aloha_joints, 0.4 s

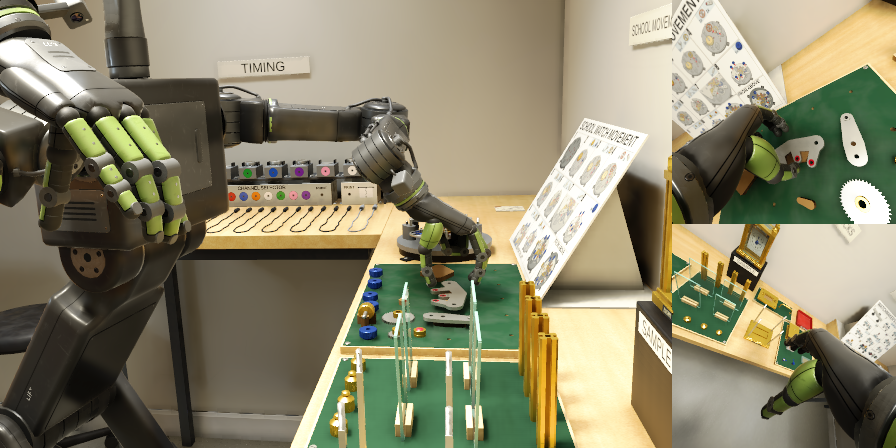R joints -17 80 59 115 87 -97 16, 350 -458 254, 0 0 -100, 100 0 0, 96, tips 15 -12 123, 21 106 124, 4 106 125, -13 107 122, -28 104 102. L joints 84 30 -94 109 46 -94 103, 505 107 43, 2 1 -100, -91 -41 -2, 52, tips 15 -14 124, 24 -80 125, 6 -80 125, -10 -40 66, -21 -39 59. Torso joints 427. Base. Camera 683 -835 344, -36 91 -21, 93 35 -5
[1.473, 0.524, -1.641, 1.894, 0.804, -1.641, 1.806, 0.54, 0.015, -0.014, 0.124, 0.024, -0.080, 0.125, 0.006, -0.080, 0.125, -0.010, -0.040, 0.066, -0.021, -0.039, 0.059, -0.296, 1.388, 1.037, 2.014, 1.511, -1.696, 0.286, 1.00, 0.015, -0.012, 0.123, 0.021, 0.106, 0.124, 0.004, 0.106, 0.125, -0.013, 0.107, 0.122, -0.028, 0.104, 0.102, 0.427, 0.000, 0.000, 0.000]

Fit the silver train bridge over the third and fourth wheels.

[1.439, 0.525, -1.658, 1.885, 0.766, -1.620, 1.817, 0.54, 0.015, -0.013, 0.124, 0.024, -0.081, 0.125, 0.006, -0.080, 0.125, -0.010, -0.040, 0.067, -0.021, -0.039, 0.059, -0.296, 1.388, 1.037, 2.014, 1.511, -1.696, 0.286, 1.00, 0.015, -0.012, 0.123, 0.021, 0.106, 0.124, 0.004, 0.106, 0.125, -0.013, 0.107, 0.122, -0.028, 0.104, 0.102, 0.427, 0.000, 0.000, 0.000]
